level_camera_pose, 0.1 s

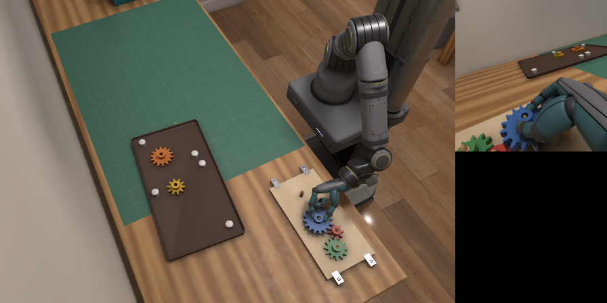R 233 965 437, -23 56 -80, -96 0 28, 9, tips 13 25 104, 12 56 105, 5 38 53. Base. Camera 1010, -1 83 56, 100 1 0
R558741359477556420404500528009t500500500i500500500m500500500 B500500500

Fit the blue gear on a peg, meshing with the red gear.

R558743359477556420404500528000t501509497i501491498
